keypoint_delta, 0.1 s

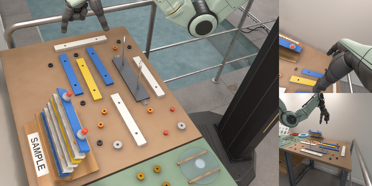R -130 518 715, 0 100 0, -98 0 -21, 79, tips 20 -12 148, 19 120 149, 8 52 89, -14 48 80. Base. Camera 812, 7 75 66, 100 -9 0

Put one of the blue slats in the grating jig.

R489528510486499501514499500t500510501i500487500m500500500r500500500
